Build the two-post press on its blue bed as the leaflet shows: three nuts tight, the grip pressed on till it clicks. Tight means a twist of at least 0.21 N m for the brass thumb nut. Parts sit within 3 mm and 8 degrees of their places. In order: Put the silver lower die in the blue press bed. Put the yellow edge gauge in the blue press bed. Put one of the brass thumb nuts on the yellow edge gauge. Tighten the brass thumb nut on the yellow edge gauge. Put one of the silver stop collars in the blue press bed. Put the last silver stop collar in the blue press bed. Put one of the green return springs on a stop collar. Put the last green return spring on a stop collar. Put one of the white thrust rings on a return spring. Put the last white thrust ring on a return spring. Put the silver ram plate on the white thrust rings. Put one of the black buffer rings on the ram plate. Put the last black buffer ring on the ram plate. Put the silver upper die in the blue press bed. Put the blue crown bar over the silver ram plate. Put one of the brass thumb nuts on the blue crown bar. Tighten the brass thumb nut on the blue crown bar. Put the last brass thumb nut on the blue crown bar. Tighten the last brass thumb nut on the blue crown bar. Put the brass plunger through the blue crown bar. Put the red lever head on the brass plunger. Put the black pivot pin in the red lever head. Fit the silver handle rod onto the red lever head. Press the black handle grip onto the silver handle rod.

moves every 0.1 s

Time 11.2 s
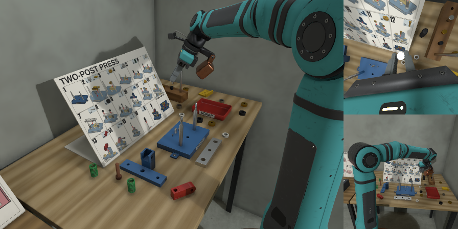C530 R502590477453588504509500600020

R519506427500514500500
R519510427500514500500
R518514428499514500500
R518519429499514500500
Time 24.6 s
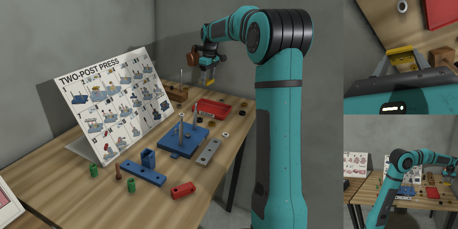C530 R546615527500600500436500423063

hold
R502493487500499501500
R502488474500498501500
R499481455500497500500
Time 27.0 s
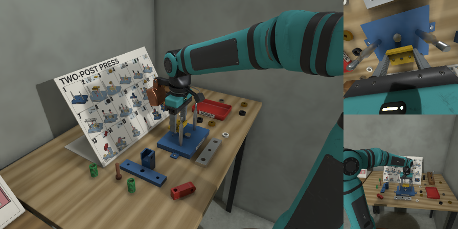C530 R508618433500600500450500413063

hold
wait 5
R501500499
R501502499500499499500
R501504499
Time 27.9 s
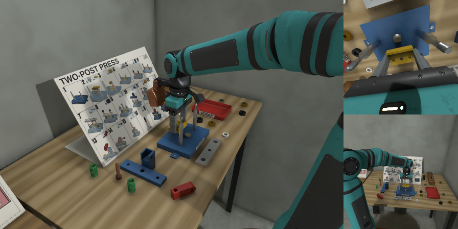C530 R508618433500600500451500413063

R500507499
R500510499500500500500
R501513499
R501514499
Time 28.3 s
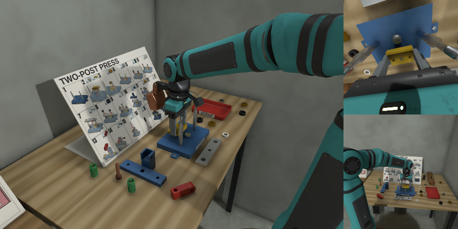C530 R508622433501600500451500413063

R501513499
R501509499
hold
hold
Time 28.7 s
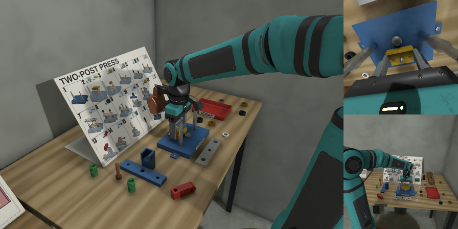C530 R508625433501600500451500413063

hold
hold
hold
R500499499500500500514
R500499499500500500510
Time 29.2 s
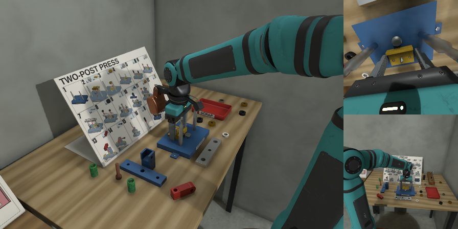C530 R508625433500600500451500413074

hold
R501499499
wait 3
R500494499
R500489499
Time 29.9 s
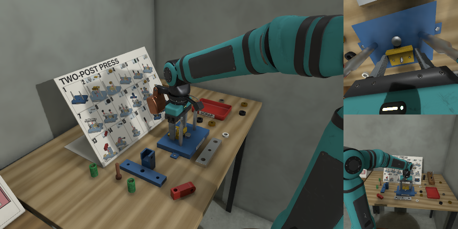C530 R508625433501600499451500413073

R500480499
R502474502500500500493
R505469518500499500500
R510469536500498500494
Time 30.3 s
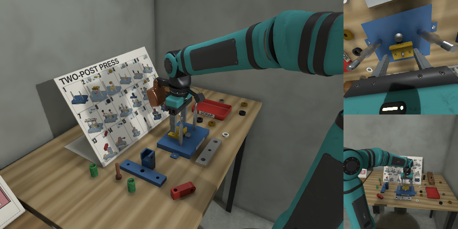C530 R509617435500600500451500413060

R513473553
R515478562500497500493
R516482565
R517485567501497500494
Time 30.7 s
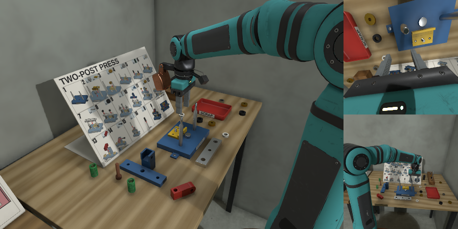C530 R513610454500600499453499412047

R517487568501497500500
R516489568501497500500
R515491568501497500500
R514492568501497500500
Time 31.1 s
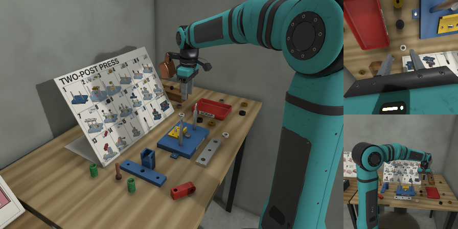C530 R518607476500600499456499410047

R514494569501497500500
R514495569501497500503
R513497569
R512499569500499500496
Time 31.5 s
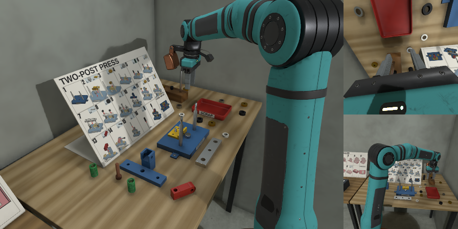C530 R522606495500600500459500409050

R510502569
R509505569
R506509568
R503514567
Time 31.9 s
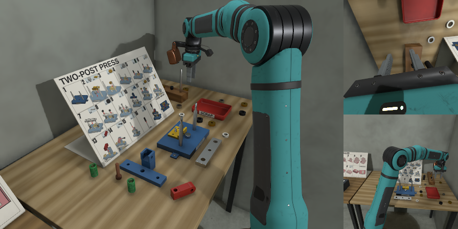C530 R525608520499600499459499409046

R496523562
R490531554
R487534538
R488531523
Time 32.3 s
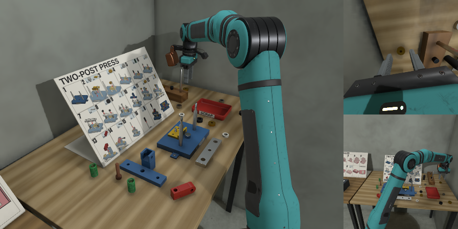C530 R523616535500600499459499409046

R492520510
R496510503
R499503500501500500500
R500500499
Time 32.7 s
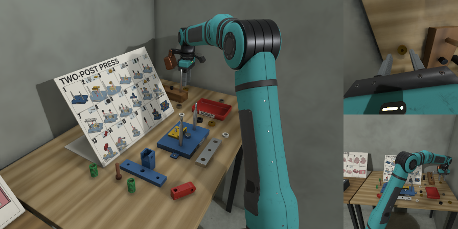C530 R521621538500600500459500409046

hold
hold
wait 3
R500507497
R500515495
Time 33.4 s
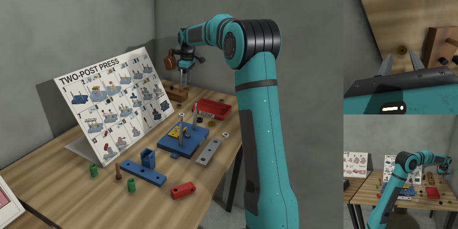C530 R520623538500600500459500409046

R500519494
R500517496
R500511497
hold
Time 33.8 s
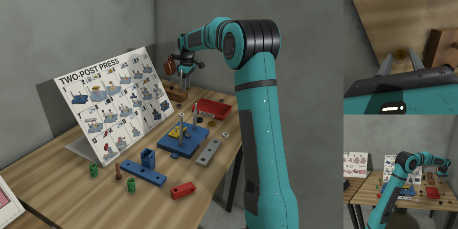C530 R520628537500600500459500409046

R501501499
R501499499500500500460
R501499499500500500460
R501499499500500500466
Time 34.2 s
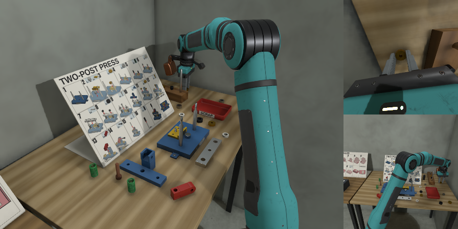C530 R520629537500600500459500409028

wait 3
R501490499
R500480499
R500466499
R500458499
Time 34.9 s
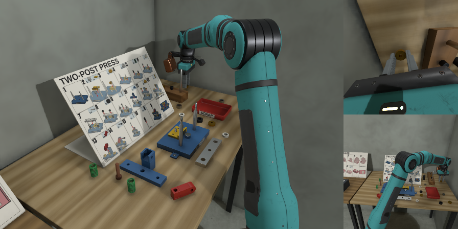C530 R520624537500600500459500409028

R501460499
R501468499
R501480499
hold
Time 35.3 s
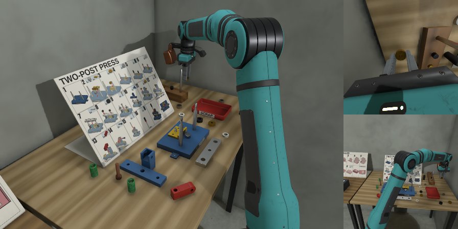C530 R520613537500600500459500409028

hold
hold
hold
R505495489500496500500
R510491478500492500500
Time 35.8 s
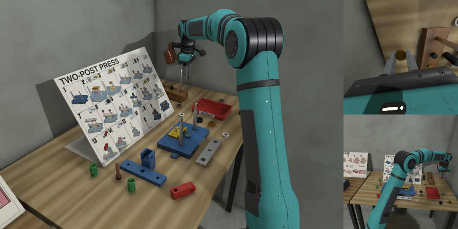C530 R521613536500600500461500408028

R512486460501485500500
R510484447501481500500
R504484436500478500500
R499486431500477500500
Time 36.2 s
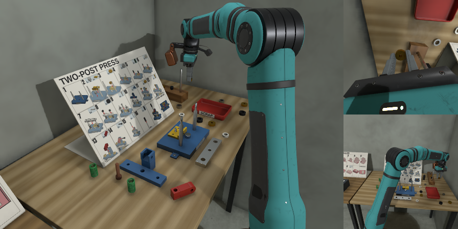C530 R523609520500600501480501402028

R495488429499476500500
R492489429499476500500
R489491429499476500500
R488492429499476500500
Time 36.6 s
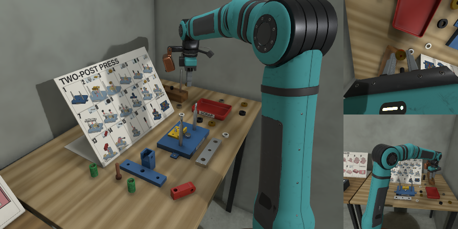C530 R520606498500600500506500400028

R486494429500475500500
R485494429500475501500
R484496429500476501500
R484497429499476500500
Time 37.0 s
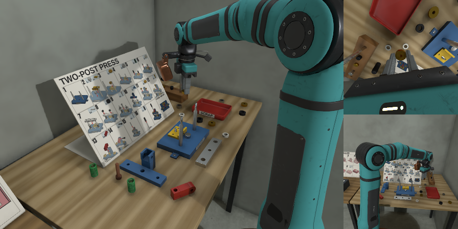C530 R515605476500600501533501405028

R484499429499476500500
R483501430499476500500
R483504430499476500500
R483507431499476500500
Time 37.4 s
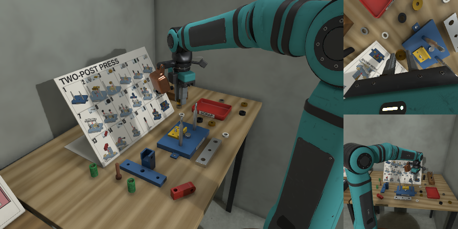C530 R510605457500600500553500415028

R486514433499476501500
R489520438500477501500
R494525453500481501500
R498525470500487500500
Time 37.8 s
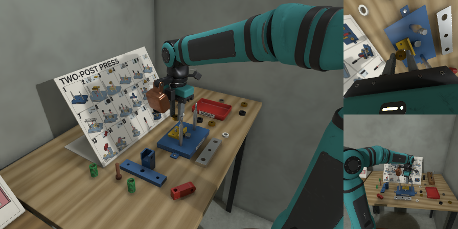C530 R506612436500600501574501433028

R500519486499493500500
hold
hold
hold
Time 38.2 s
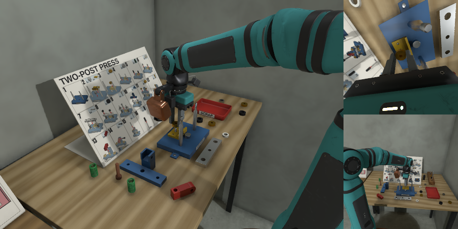C530 R506616434500600500577500436028

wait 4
R501500499
R501502499
R501504499
R501505499
R500505499
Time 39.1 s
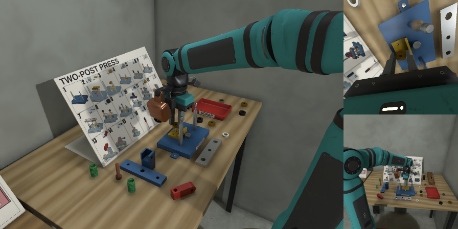C530 R506617434500600500577500436028

R500506499
R500506499
R501506499
R501504499
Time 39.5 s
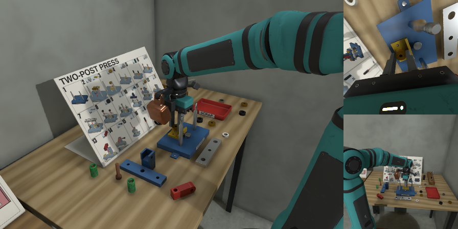C530 R506620434500600500577500436027

hold
hold
hold
R501499499500507500500
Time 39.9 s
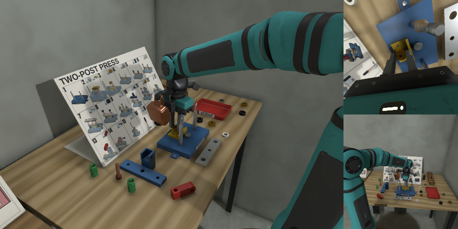C530 R506620434500600500577500436027

R501499499500516500500
R501499499500535500500
R501499499500552500500
R501499499500565500500
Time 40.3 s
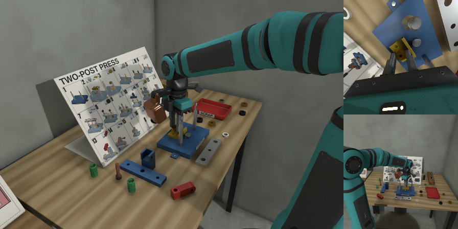C530 R506620434500600500562500421027

R501499499500570500500
R501499499500573500500
R501499499500573500500
R501499499500574500500
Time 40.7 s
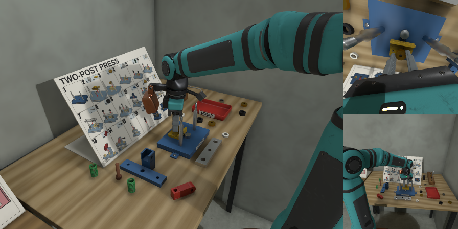C530 R506620434500600500481500402027

R501499499500574500500
R501499499500574500500
R501499499500574500500
R501499499500573500500
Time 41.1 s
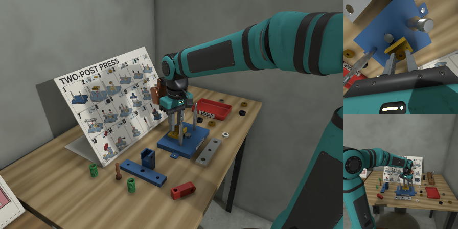C530 R506620434500600500416500446027

R501499499500573500500
R501499499500574500500
R501499499500570500500
R501499499500552500500
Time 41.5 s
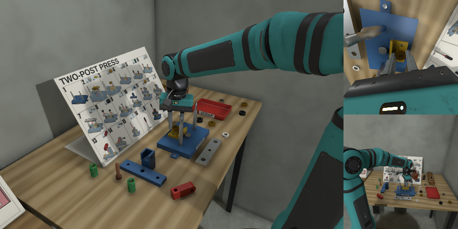C530 R506620434500600500403500523027

hold
hold
hold
hold
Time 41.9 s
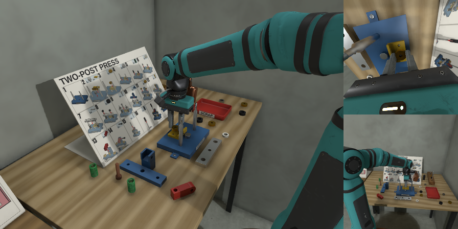C530 R506620434500600500412500547027

hold
R501499499500499500514
R501499499500494500506
R501499499500476500500
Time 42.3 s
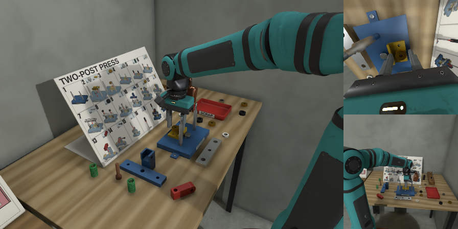C530 R506620434500600500411500546041

R501499499500456500500
R501499499500439500500
R501499499500431500500
R501499499500429500500
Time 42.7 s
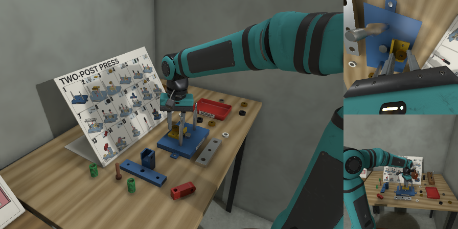C530 R506621434500600500400500493033

R500499499500428500500
R500498499500428500500
R500498499500428500500
R501498499500428500500
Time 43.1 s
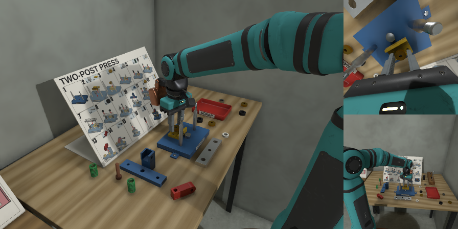C530 R506620434500600500434500424033

R501499499500428501500
R501499500500428501500
R501499500500428500500
R501499499500428500500
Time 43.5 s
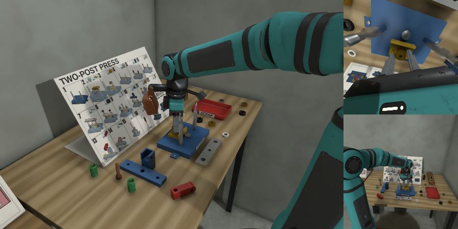C530 R506620434500600500507500400033

R501499499500428500500
R500499499500428500500
R500499499500432500486
R500499499500451500500
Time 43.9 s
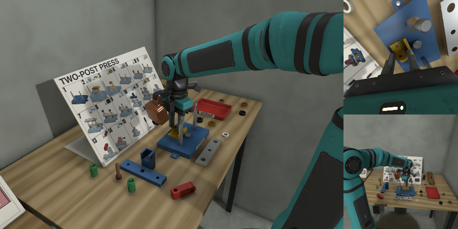C530 R506621434500600500569500428033

R501499499500476500500
R501499499500511500500
R501499499500540500500
R501499499500560500500
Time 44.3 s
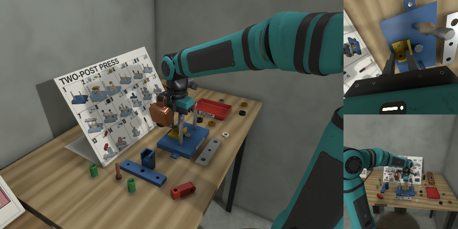C530 R506620434500600500579500439028

R501499499500569500500
R501499499500571500500
R501499499500572500500
R501499499500572500500
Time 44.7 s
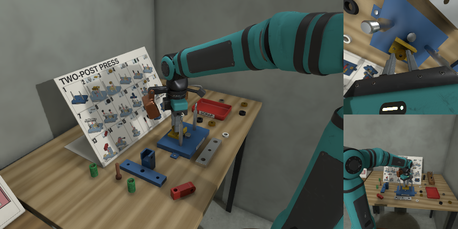C530 R506621434500600500516500401028

R501499499500572500500
R501499499500572500500
R501499499500572500500
R501499499500572500500
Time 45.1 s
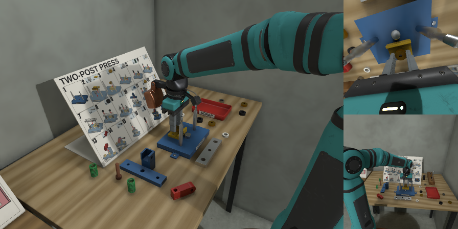C530 R506621434500600500441500419028

R501499499500572500500
R501499499500572500500
R501499499500573500500
R501498499500573500500
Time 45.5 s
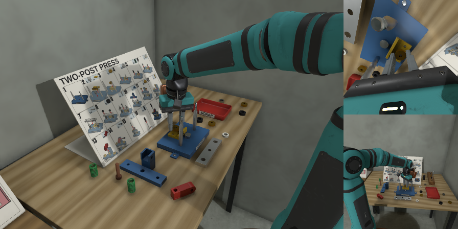C530 R506621434500600500401500484028

R501498499500569500514
R501498499500549500504
R501498499500523500500
R501499499500488500500
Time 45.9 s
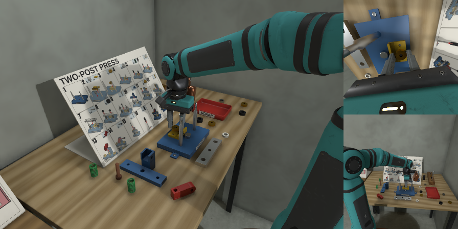C530 R506620434500600500410500543032

R500499499500459500500
R501499499501440500500
R500499499501431500500
R501499499500429500500
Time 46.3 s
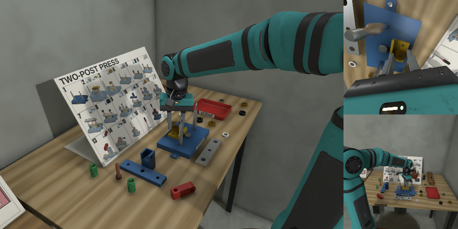C530 R506620434500600500400500493032

R501499499500428500500
R501499499500428500500
R501499499500428501500
R501499499500428501500
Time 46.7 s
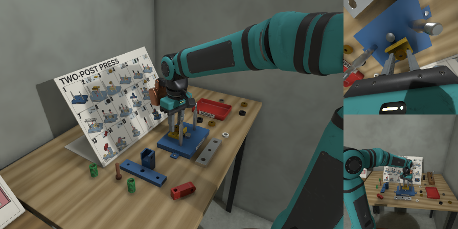C530 R506621434500600500434500424032

R501499499500428500500
R500499499500428500500
R500498499500428500500
R500499500500428500500
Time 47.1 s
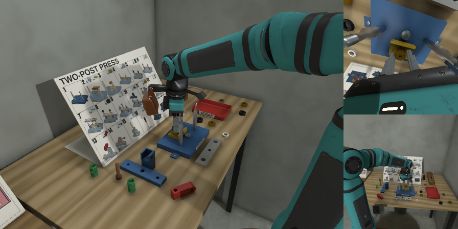C530 R506621434500600500497500400032

R501499500500428500500
R501499500500428500500
R501499499500431500486
R501498499500450500500
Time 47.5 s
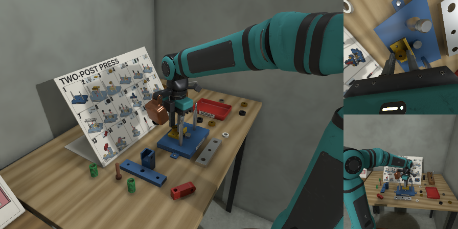C530 R506621434500600500575501434027

R501499499500476500500
R501499498500512499500
R501499498500541500500
R501499498499561500500
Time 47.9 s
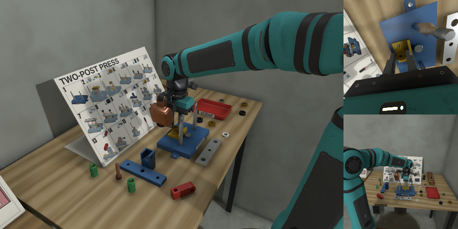C530 R506621434500600500580500440027

R501499499499569500500
R501499499499572500500
R501499499500573500500
R501499499500573500500
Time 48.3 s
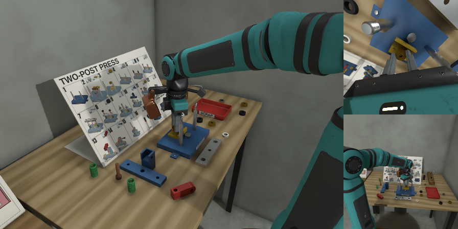C530 R506621434500600500526500403027

R501498499500572500500
R501498499500572500500
R501498499500572500500
R501498499500572500500
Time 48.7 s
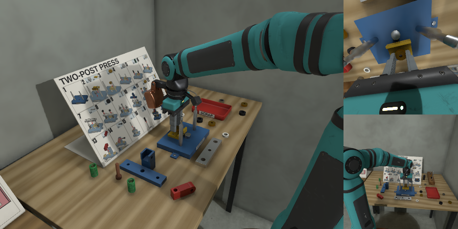C530 R506621434500600500441500419027

R501498499500572500500
R501498499500572500500
R501498499500572500500
R501498499500572500500
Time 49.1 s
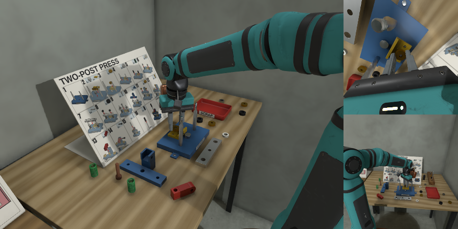C530 R506621434500600500401500484027

R501498499500569500500
R501498499500551500500
hold
hold
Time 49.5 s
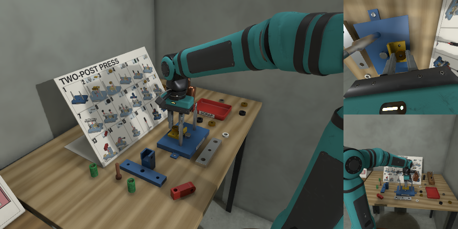C530 R506621434500600500410500544027

hold
hold
R501498499500500500500
hold
R501498499500500500515
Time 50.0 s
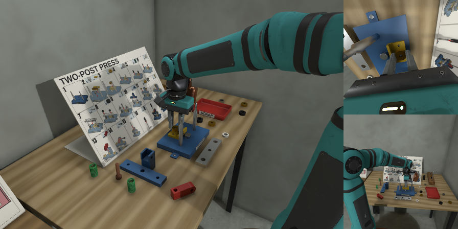C530 R506621434500600500412500547027

R501498499500499500506
R501498499500494500500
R501499499500476500500
R501499499500455500500
